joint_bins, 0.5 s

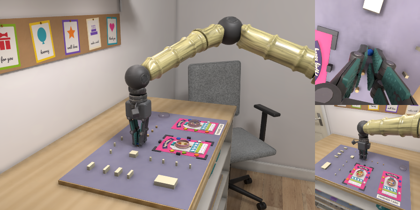R joints 112 14 63 84 115 72 -28, 804 74 40, -1 0 -100, 100 -2 -1, 12. Torso joints 540. Camera 395 978 498, 33 -89 -31, -94 -35 -1

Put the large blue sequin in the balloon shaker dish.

133 131 130 134 130 131 130 21 128
